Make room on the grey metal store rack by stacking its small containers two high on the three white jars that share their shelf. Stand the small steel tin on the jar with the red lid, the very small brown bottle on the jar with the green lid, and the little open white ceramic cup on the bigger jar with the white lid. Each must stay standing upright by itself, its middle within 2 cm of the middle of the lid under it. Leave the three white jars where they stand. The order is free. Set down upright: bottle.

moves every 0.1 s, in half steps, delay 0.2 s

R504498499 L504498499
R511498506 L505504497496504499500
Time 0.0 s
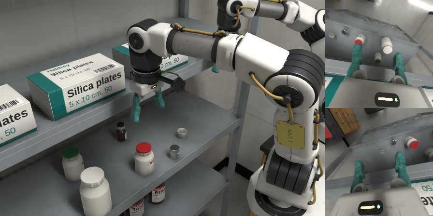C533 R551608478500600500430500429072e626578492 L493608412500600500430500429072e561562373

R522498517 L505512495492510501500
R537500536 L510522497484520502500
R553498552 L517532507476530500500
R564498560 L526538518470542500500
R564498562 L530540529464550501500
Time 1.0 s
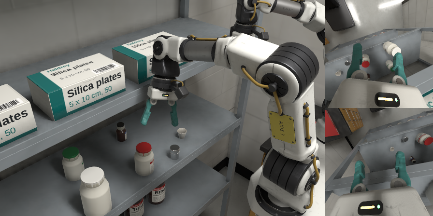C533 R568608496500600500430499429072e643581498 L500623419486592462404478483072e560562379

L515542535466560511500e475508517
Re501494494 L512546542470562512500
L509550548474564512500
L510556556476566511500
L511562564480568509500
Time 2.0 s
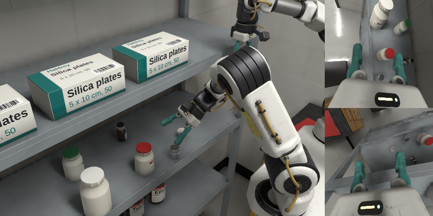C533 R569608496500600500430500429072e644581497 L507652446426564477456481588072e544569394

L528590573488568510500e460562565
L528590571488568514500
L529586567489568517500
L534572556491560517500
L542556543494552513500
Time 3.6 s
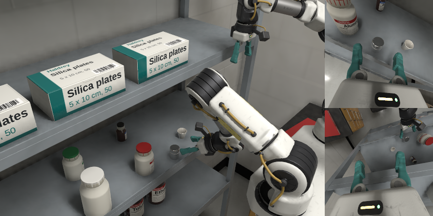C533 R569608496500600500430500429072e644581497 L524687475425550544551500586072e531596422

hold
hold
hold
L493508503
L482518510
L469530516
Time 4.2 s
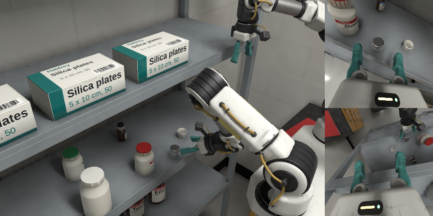C533 R569608496500600500430500429072e644581497 L524687474425550544551500586072e531595422

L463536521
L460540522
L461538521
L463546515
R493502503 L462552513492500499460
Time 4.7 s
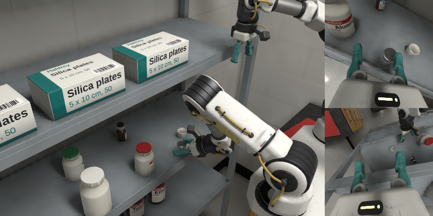C533 R569607496500600500430500429072e644580497 L517693480425549545551499586072e529602423

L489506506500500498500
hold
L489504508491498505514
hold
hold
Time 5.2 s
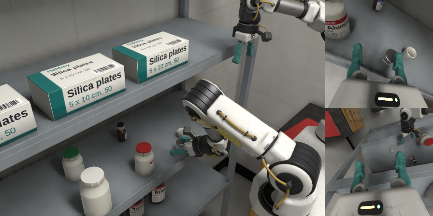C533 R570608495500600500430500429072e643581497 L515694481427547550552492585072e527603422

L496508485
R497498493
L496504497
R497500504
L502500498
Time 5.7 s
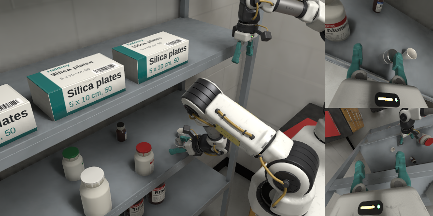C533 R570607495500600500430500429072e644581497 L514693482426547549552494585071e527603422

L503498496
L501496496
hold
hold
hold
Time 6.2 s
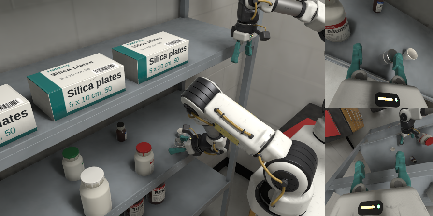C533 R569608496500600500430500429072e644581497 L514693482426548548552495585072e528602422

L511490496495498503500
L519482497491498505500
L530482504492500503500
L536488513494498499500
L532494517496498497500
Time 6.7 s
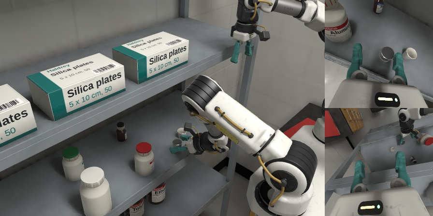C533 R569608496500600500430500429072e644581497 L515691482425548546551499586072e529601423

L522498515498498498500
L513500508
hold
hold
hold
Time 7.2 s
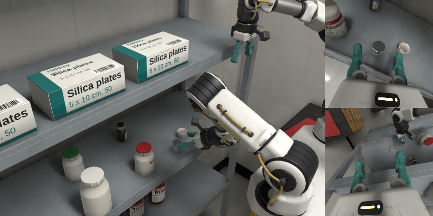C533 R569608496500600500430500429072e644581497 L522690486425550543550501586072e532601426

L494506501502500498500
L487514506
L478524509
L474528512500502500500
L474532512
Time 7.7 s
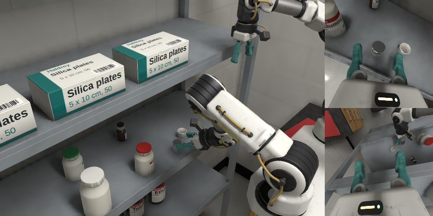C533 R569608496500600500430500429072e644581497 L520692487425550544550500586072e531602426

L476530513
L480526509
L485518508502502500460
L489510504502502500460
L496506501500500500460
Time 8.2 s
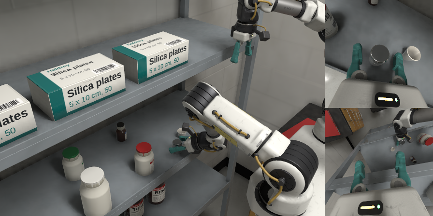C533 R569608496500600500430500429072e644581497 L514700490426550544551500586072e529609428

L500502498500500500460
hold
L500498498
hold
hold
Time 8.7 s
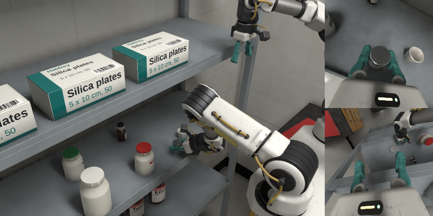C533 R569608496500600500430500429072e644581497 L513701491426550545551500586035e529611428

L500498498500500500490
hold
hold
L499482496
L497462493500498500500
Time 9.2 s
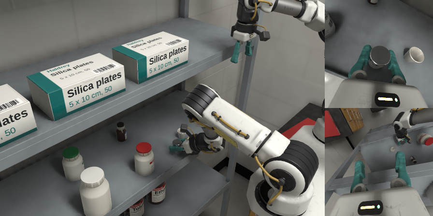C533 R569608496500600500430500429072e644581497 L513701491426550544551500586034e529611428

L488438486500496500500
L475422476500492500500
L461410464500488500500
L448408454500484500500e509422449
L439408447500482500500e516422446
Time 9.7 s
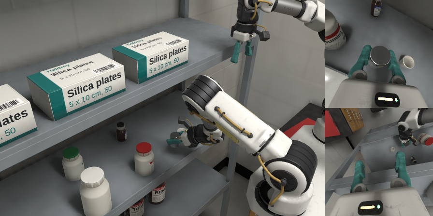C533 R569608496500600500430500429072e644581497 L509688488424550542548500588034e529601423

L437414444500480500500
L432428440500480500500
L428446437500480500500
L428470437500482502500
L436492442500484502500
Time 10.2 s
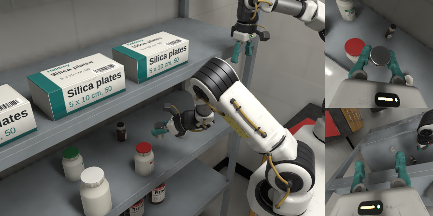C533 R569608496500600500430500429072e644580497 L493668474419551530534500594034e532583409

L452508457500490500500
L474514472500494500500
L490508486
hold
hold
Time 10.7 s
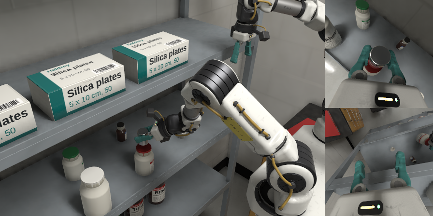C533 R568608496500600500430500429072e644580497 L480668464416550521525500597034e531581403

L504498499
hold
hold
L502506498
L504514501
L506516501
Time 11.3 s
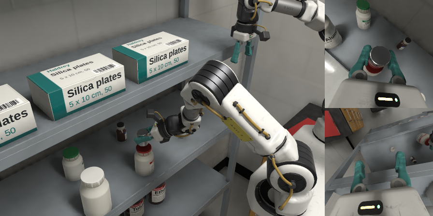C533 R569608496500600500430500429072e644580497 L480669464416550521525500597034e531582403

L504514501
L502510498
L502504498502500500516
hold
hold
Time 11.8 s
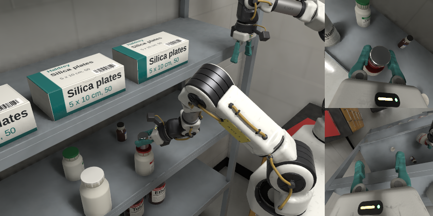C533 R569608496500600500430500429072e644580497 L480673464416550521525500597034e529585404

L502500498
hold
hold
hold
hold
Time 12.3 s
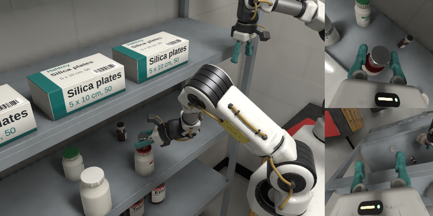C533 R569608496500600500430500429072e644580497 L481673464416550522525499597050e529585404

L515490494500498500522
L530484490
L550482489500496502500
L564484491500494502500
L572490504500492502500
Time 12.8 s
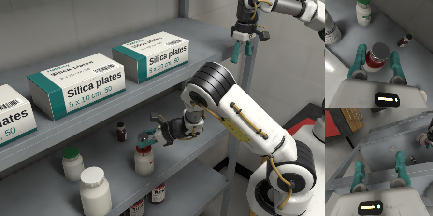C533 R569608496500600500430500429072e644580497 L484671463416550521524499597065e530583404

L574500521500490502500
L572512545499490504500
L571520565499494504500
L568526577499496504500
L565528578501498504500
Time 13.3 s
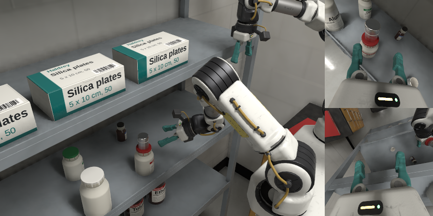C533 R569608496500600500430500429072e644580497 L502671469414548515517500599072e533584412

L563532578501498504500
L562536576501500504500
L562538574501500504500
L562538574502498502500
L562534572
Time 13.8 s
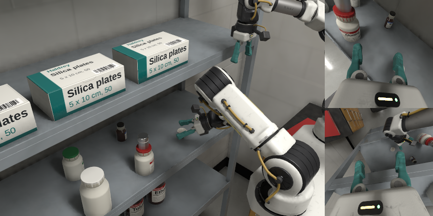C533 R569608496500600500430500429072e644580497 L518680489411545513515501599072e537599431

L563530570500498498500
L556520563501498494500
L543512551501498492500
L521506535
L503506521501500496500
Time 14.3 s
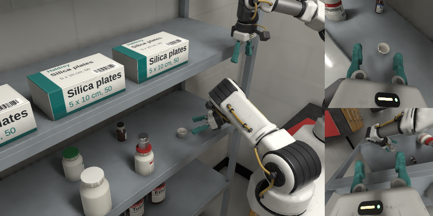C533 R569608496500600500430500429072e644580497 L532687506412546510512501599072e549615445

L495504509
hold
L498498498
hold
hold
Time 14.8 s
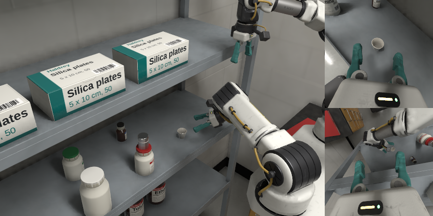C533 R569608496500600500430500429072e644580497 L534689511413548509511501599072e553619447

L490506499502500500500
L478518499
L464528499
L455534502
L453536501
L455536502
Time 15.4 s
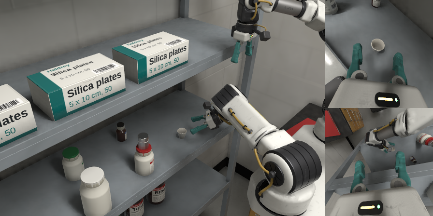C533 R569608496500600500430500429072e644580497 L530693512413548509511500599072e552622447

L462530500
L470524500502502498462
L480514499
L490508499
L496500497
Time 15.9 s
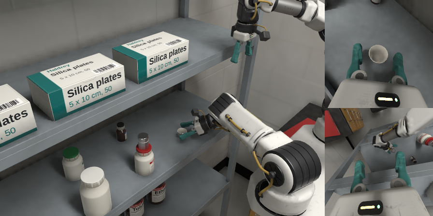C533 R569608496500600500430500429072e644580497 L520701513413548510511500599072e550629446

hold
hold
L500498498500500500492
hold
hold
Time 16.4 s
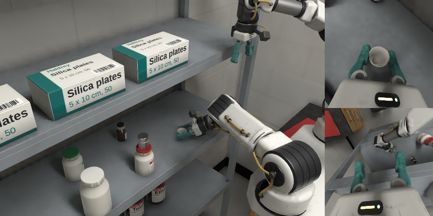C533 R569608496500600500430500429072e644580497 L518703513413549510511499599038e550629446

L501498496500500500504
hold
hold
L499482492
L498466486498498500500
L493448467498496500500
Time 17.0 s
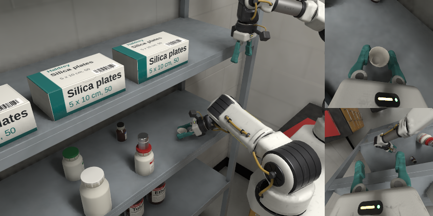C533 R569608496500600500430500429072e644580497 L518703513413549510511499599037e550630446

L486438445500494500500
L479432424500492500500
L475434409500488502500
L474438403500486502500
L472440399498486500500
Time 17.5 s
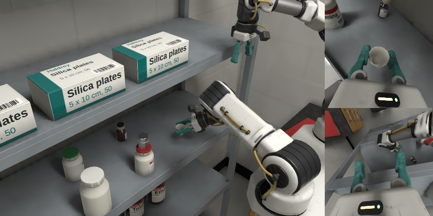C533 R569608496500600500430500429072e644580497 L516690503413549508509500600037e542615441

L470440399498486500500
L468444398498486500500
L466444400500486500500
L462446399500486500500
L458448401500486502500
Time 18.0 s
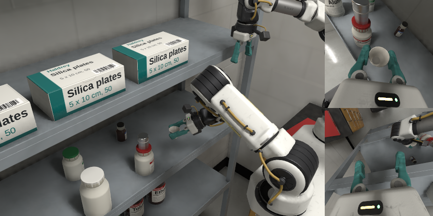C533 R569608496500600500430500429072e644580498 L508674476413549498498500600037e534596426

L454452402498486502500
L445456403500488500500
L441460406500488500500
L432466409500490500500
L426472414500492500500
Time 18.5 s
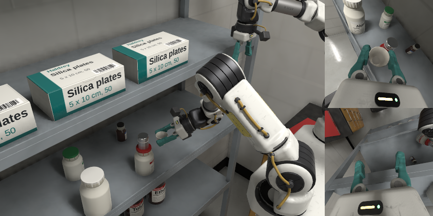C533 R569608496500600500430500429072e644580498 L496662452413549490488500599037e535579407

L421478420
L419484421500502500500e508486447
L416492425500512502500
L413496429500520502500
L408498438500526500500
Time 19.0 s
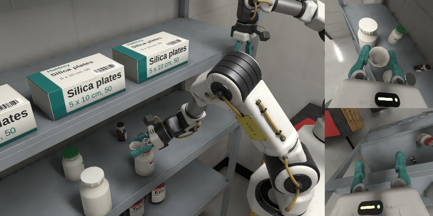C533 R569608496500600500430500429072e644580498 L475657432414549487485500599037e539572392

L406498450500530500500
L408500462500532500500
L421502474500530500500
L444504484502522500500
L465506491502514502500
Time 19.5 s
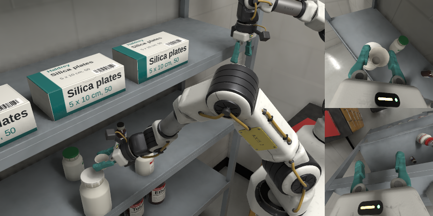C533 R569608496500600500430500429072e644580497 L453657419413549505506501600037e537573380

L484502498
hold
L504498501500500500500
hold
hold
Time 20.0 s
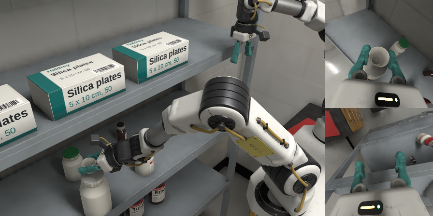C533 R569608496500600500430500429072e644580497 L444658417414548515517500599037e533577376

hold
hold
L504496503
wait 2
L504498501
hold
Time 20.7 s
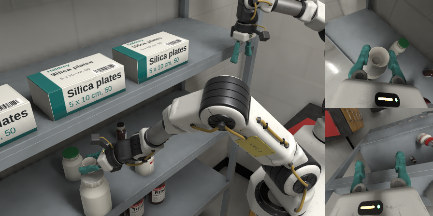C533 R569608496500600500430500429072e644580497 L444658418414549514517500599037e533577376

hold
L504508499
L504516501
L504518501
L504514501
L504510499
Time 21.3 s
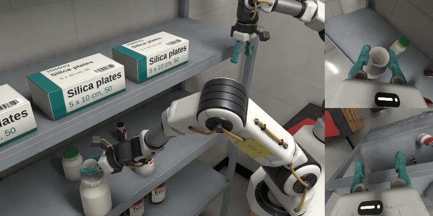C533 R569608496500600500430500429072e644580497 L445660418414549514517500599037e532578376

L502506498500500500516
hold
hold
hold
hold
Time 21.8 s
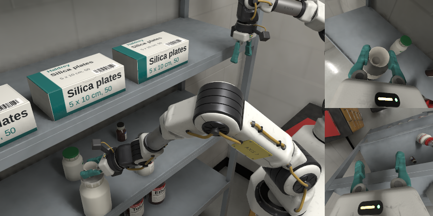C533 R569608496500600500430500429072e644580497 L445663418414549514517500599037e530580375

hold
hold
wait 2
L516490498500500500519
L533482497502498502500
L555474498501494504500
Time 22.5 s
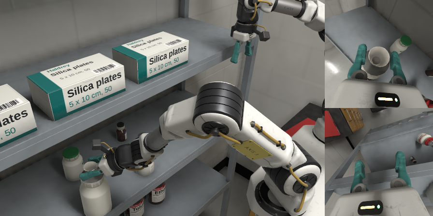C533 R569608496500600500430500429072e644580497 L445663418414549514517500599054e530580375

L568470506501488506500
L569474528501486508500
L563484552501488508500
L551494578501494508500
L544500597499500508500
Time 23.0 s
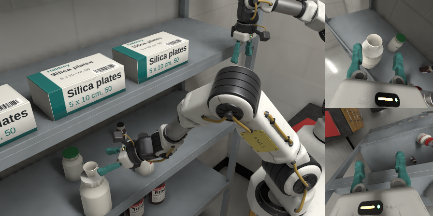C533 R569608496500600500430500429072e644580497 L459657421411544509509499600072e537573378

L537502608499504506500
L533500608501508506500
L530496610501510504500
L530496612501512504500
L526498613500514502500
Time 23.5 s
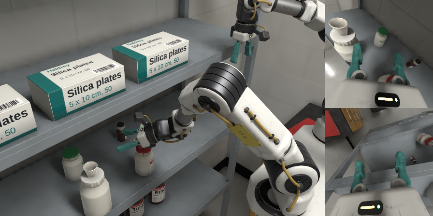C533 R568608496500600500430500429072e644580497 L468657447409539511512500599072e532577390

L522504612500516502500
L518516610502520502500
L515530607502522502500
L508550596502522502500
L506568586502522502500
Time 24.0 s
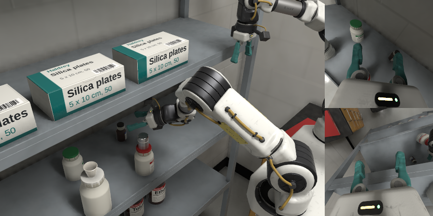C533 R569608496500600500430500429072e644580497 L474660476410537523525500597072e528586404

L499582573502522502500
L493588562500520500500
L487584551500518498500
L484570542500514498500
L482548528
